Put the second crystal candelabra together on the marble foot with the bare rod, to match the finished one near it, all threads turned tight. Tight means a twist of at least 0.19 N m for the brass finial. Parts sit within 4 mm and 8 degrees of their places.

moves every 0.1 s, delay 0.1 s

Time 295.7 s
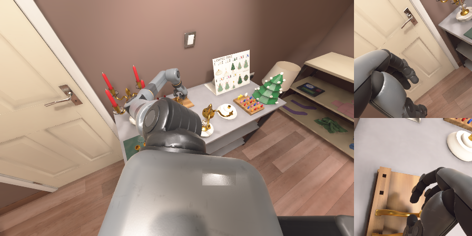C550 R506646423469594513595530508010t517528608i526565609m506544575r487540566e462586332 L383567210498600501541502409039t517481624i526425625m506425625r487460567e440545116 E416550

R496513508
R496517510499501500500 L498501502
R495519510
R495518509
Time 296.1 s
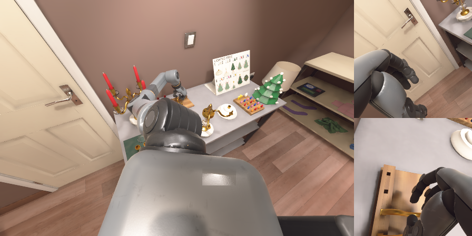C550 R505651426470594512595530506010t517528608i526565609m506544575r487540566e466587335 L383568210498600502541502409039t517481624i526425625m506425625r487460567e440545116 E416550

R494517506
R494513504
R496510502
R497506501
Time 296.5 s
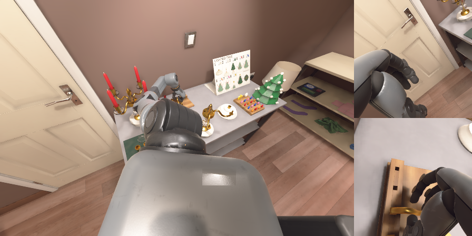C550 R503658428470595512595530507010t517528608i526565609m506544575r487540566e470589335 L383568210498600501541502409039t517481624i526425625m506425625r487460567e440545116 E416550

R499502500500501500500
hold
hold
Rt500503500i500497500
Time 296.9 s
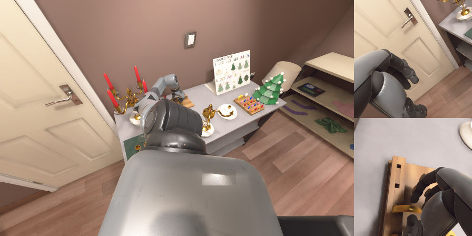C550 R503659428470594512595530506010t517528608i526565609m506544575r487540566e470589335 L383568210498600501541502409039t517481624i526425625m506425625r487460567e440545116 E416550

Rt500505500i500495500
hold
Ri500495500
Ri500495500
Rt500502500i500495500
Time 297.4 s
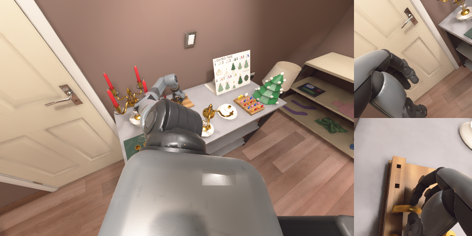C550 R503658428470594512595530506002t517533608i525559609m506544575r487540566e470589335 L384568210498600501541502409039t517481624i526425625m506425625r487460567e440545116 E416550

Rt500497500i499495500
Rt501506497i500494496m500500499r500500499
Rt502514493i499488491m500500497r500500497
Rt503518490i499486489
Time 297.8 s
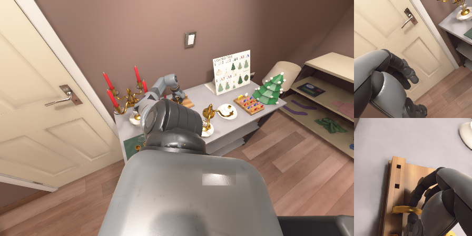C550 R503659428470594512595530506000t517532607i525555609m506544574r487540566e470589335 L384568210498600501541502409039t517481624i526425625m506425625r487460567e440545116 E416550

Rt503516492i499487491m500500497r500500497
Rt504518491i499484490m500500497r500500497
Rt505519491i499483489m500500497
Rm500500497r500500497
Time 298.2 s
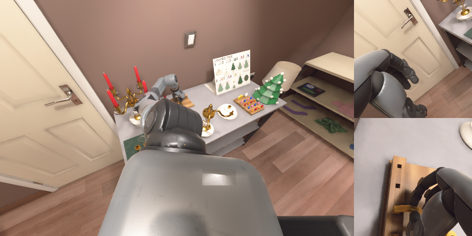C550 R503659428470594512595530506000t516535606i525554608m506544570r487540562e470589335 L384568210498600501541502409039t517481624i526425625m506425625r487460567e440545116 E416550

Rt505519490i499482488m500500497r500500497
Rm500500497
Rm500500497r500501498e503506497
Re508513494
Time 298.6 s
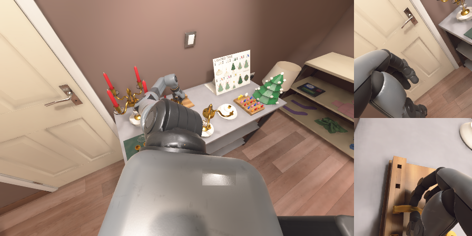C550 R503659428470594512595530506000t515536606i525554608m506544567r487540559e471590335 L384568210498600501541502409039t517481624i526425625m506425625r487460567e440545116 E416550

R501500499m500501498r500501498e512517493
R502500499e515517493
Re516516493
Rm500500499r500501499e518515494
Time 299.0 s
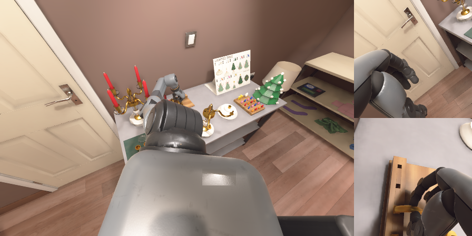C550 R503659428470595512595529506000t515536606i525553608m506545564r487542557e477596332 L384568210498600501541502409039t517481624i526425625m506425625r487460567e440545116 E416550

Re520515494
Re522513495
Re519510496
hold
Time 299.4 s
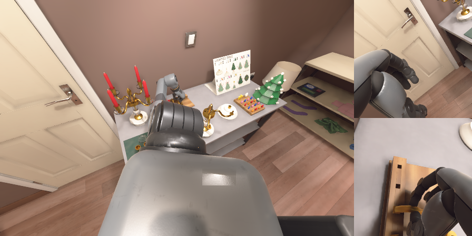C550 R503659428470595512595529506000t515536606i525553608m506545564r486543556e486602330 L384568210498600501541502409039t517481624i526425625m506425625r487460567e441545116 E416550

hold
R501499499
R502496499
R502493499
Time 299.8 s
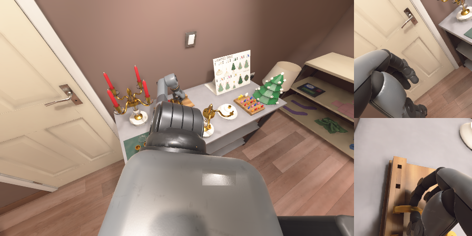C550 R503658428470595512595530506000t515536607i525553608m506545564r486543556e486602330 L384568210498600501541502409039t517481624i526425625m506425625r487460567e441545116 E416550

R501487499
R500483499
R500481500501498500500
R501481500500495500500
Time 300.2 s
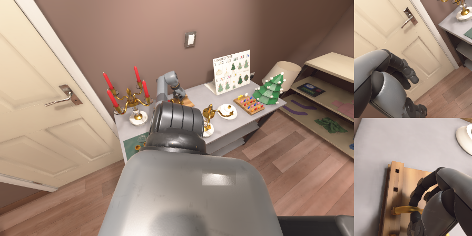C550 R503652428470594513595530507000t514536606i525553608m506545564r486543556e485602330 L384568210498600501541502409039t517481624i526425625m506425625r487460567e440545116 E416550

R504482497499489500500t508519490i499483487
R507484495500484500500
R510487491500482499500
R511488489499482499500
